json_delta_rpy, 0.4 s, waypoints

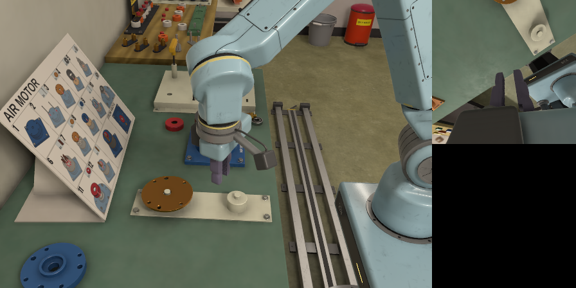R 476 129 157, -1 -4 -100, -46 -89 4, 16. Base. Camera 463 624 574, 3 -81 -58, -100 -5 2

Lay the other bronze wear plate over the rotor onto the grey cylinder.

{"arm": {"position": {"x": 29.4, "y": -9.3, "z": -50.0}, "rotation": {"roll": -24.5, "pitch": 5.0, "yaw": 11.0}, "grip": 0.31}}
